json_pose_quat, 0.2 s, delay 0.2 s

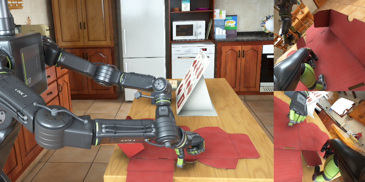R 645 -163 31, 17 24 -96, 55 78 29, 30, tips 16 16 107, 16 77 108, 6 43 74, -10 40 66, -22 39 60. L 561 47 -1, 2 -1 -100, -2 100 -1, 29, tips 16 -16 107, 16 -77 107, 6 -44 75, -10 -40 66, -21 -39 60. Base. Camera 546 -1081 518, -6 96 -27, 100 5 -4
{"right": {"position": [0.645, -0.163, 0.031], "rotation": [0.046, 0.299, 0.943, 0.140], "gripper": 0.030, "thumb": [0.016, 0.016, 0.107], "index": [0.016, 0.077, 0.108], "middle": [0.006, 0.043, 0.074], "ring": [-0.010, 0.040, 0.066], "little": [-0.022, 0.039, 0.060]}, "left": {"position": [0.561, 0.047, -0.001], "rotation": [0.011, -0.009, 1.000, -0.003], "gripper": 0.029, "thumb": [0.016, -0.016, 0.107], "index": [0.016, -0.077, 0.107], "middle": [0.006, -0.044, 0.075], "ring": [-0.010, -0.040, 0.066], "little": [-0.021, -0.039, 0.060]}, "base": [0.000, 0.000, 0.000]}

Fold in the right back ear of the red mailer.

{"right": {"position": [0.647, -0.148, 0.054], "rotation": [0.069, 0.294, 0.927, 0.222], "gripper": 0.027, "thumb": [0.018, 0.018, 0.106], "index": [0.016, 0.078, 0.108], "little": [-0.021, 0.039, 0.060]}, "left": {"position": [0.558, 0.049, -0.020], "rotation": [0.003, -0.005, 1.000, -0.004], "gripper": 0.034, "thumb": [0.013, -0.014, 0.109], "index": [0.015, -0.081, 0.110], "middle": [0.006, -0.044, 0.074]}}
